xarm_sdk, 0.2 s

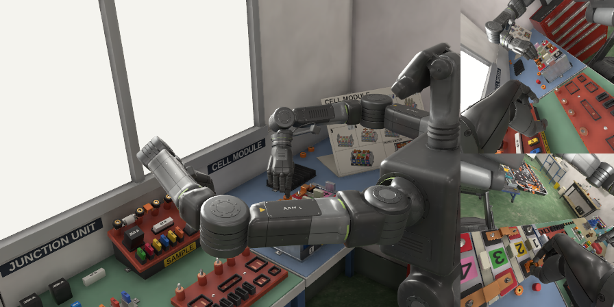R 442 33 988, -1 0 -100, -60 80 0, 0, tips 15 35 124, 16 56 125, 6 44 75, -10 41 66, -22 39 59. L 487 331 1055, 0 0 -100, -1 100 0, 24, tips 15 -19 124, 15 -74 126, 6 -43 74, -10 -40 66, -22 -39 59. Base. Camera -412 1020 1724, 68 -61 -41, -69 -72 -8
right.set_servo_cartesian([441.8, 33.2, 988.3, 180.0, -0.4, -142.8])
right.set_gripper_position(3)
right.move_thumb(14.8, 34.8, 124.3)
right.move_index(16.2, 56.4, 124.9)
right.move_middle(6.1, 43.9, 74.5)
right.move_ring(-9.9, 40.5, 66.1)
right.move_little(-21.7, 39.1, 59.3)
left.set_servo_cartesian([486.8, 331.4, 1055.2, 179.8, -0.1, -179.7])
left.set_gripper_position(214)
left.move_thumb(15.1, -19.4, 124.4)
left.move_index(14.8, -73.9, 125.6)
left.move_middle(6.4, -43.1, 73.7)
left.move_ring(-9.8, -40.2, 66.1)
left.move_little(-21.6, -39.2, 59.1)
base.move(0.0, 0.0, 0.0)

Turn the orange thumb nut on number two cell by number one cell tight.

right.set_servo_cartesian([443.3, 32.3, 981.3, 180.2, -0.1, -171.2])
right.set_gripper_position(15)
right.move_thumb(15.4, 35.5, 124.3)
right.move_index(15.3, 60.1, 125.8)
right.move_middle(6.1, 43.8, 73.8)
right.move_ring(-9.9, 40.7, 66.2)
right.move_little(-21.5, 39.1, 59.2)
left.set_servo_cartesian([487.1, 331.8, 1054.9, 179.9, -0.1, -179.7])
left.set_gripper_position(218)
left.move_thumb(15.3, -18.5, 124.6)
left.move_index(14.8, -73.8, 125.6)
left.move_middle(6.4, -43.3, 73.3)
left.move_ring(-9.8, -40.3, 66.1)
left.move_little(-21.4, -39.2, 59.1)
